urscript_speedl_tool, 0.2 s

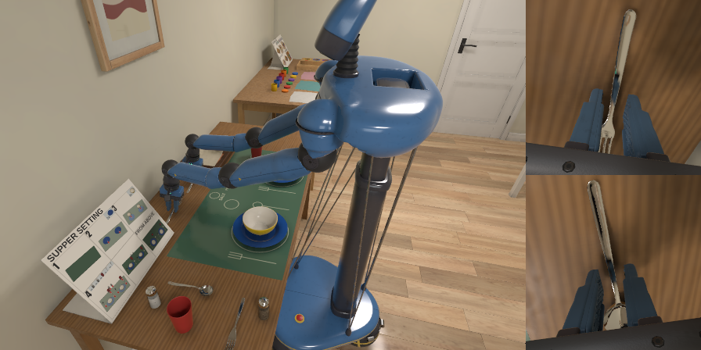R -375 931 1340, -14 99 2, -98 -14 14, 25. L -423 932 1101, -14 99 1, -98 -14 15, 24. Base. Camera 1719, 0 56 83, 100 1 0

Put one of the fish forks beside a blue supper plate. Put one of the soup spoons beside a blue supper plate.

speedl(in_tool([0.000, -0.008, 0.032, 0.00, 0.00, 0.00]), a=5) # right
rq_move(195) # right
speedl(in_tool([0.000, -0.001, 0.036, 0.00, 0.00, 0.00]), a=5) # left
rq_move(189) # left
set_base([0.000, 0.000, 0.00])
